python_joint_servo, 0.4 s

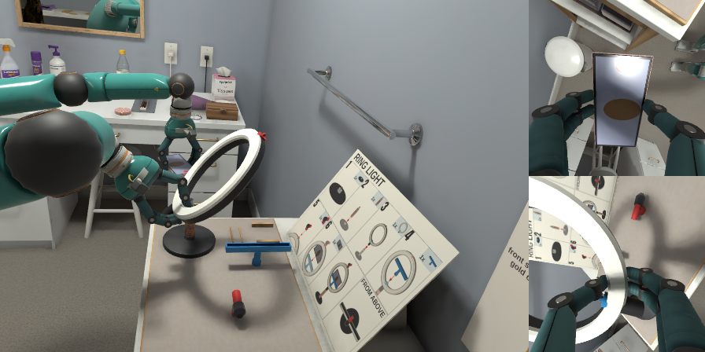R joints 148 74 -107 134 -119 85 95, 542 -210 930, 70 -25 -67, -70 -7 -71, 18, tips 0 -17 144, 12 18 145, -12 18 145. L joints 118 42 -67 52 -93 98 -141, 673 146 857, 0 -1 -100, -100 -5 0, 64, tips 0 44 146, 12 -37 146, -12 -37 146. Torso joints 330. Base. Camera 284 -869 1372, 51 74 -44, 85 -51 12
right.servo_j([2.576, 1.299, -1.863, 2.341, -2.082, 1.489, 1.661])
right.gripper.move(0.018)
right.move_thumb(0.000, -0.017, 0.144)
right.move_index(0.012, 0.018, 0.145)
right.move_middle(-0.012, 0.018, 0.145)
left.servo_j([2.062, 0.737, -1.161, 0.903, -1.619, 1.709, -2.469])
left.gripper.move(0.064)
left.move_thumb(0.000, 0.044, 0.146)
left.move_index(0.012, -0.037, 0.146)
left.move_middle(-0.012, -0.037, 0.146)
torso.move(0.330)
base.move(0.000, 0.000, 0.000)

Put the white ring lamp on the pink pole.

right.servo_j([2.564, 1.083, -1.904, 2.343, -2.331, 1.698, 1.882])
right.gripper.move(0.003)
right.move_thumb(0.000, 0.018, 0.122)
right.move_index(0.012, -0.010, 0.132)
right.move_middle(-0.012, -0.012, 0.132)
left.servo_j([2.062, 0.738, -1.161, 0.904, -1.619, 1.709, -2.469])
left.gripper.move(0.049)
left.move_thumb(0.000, 0.016, 0.140)
left.move_index(0.012, -0.015, 0.141)
left.move_middle(-0.012, -0.017, 0.141)
base.move(0.000, 0.000, 0.001)
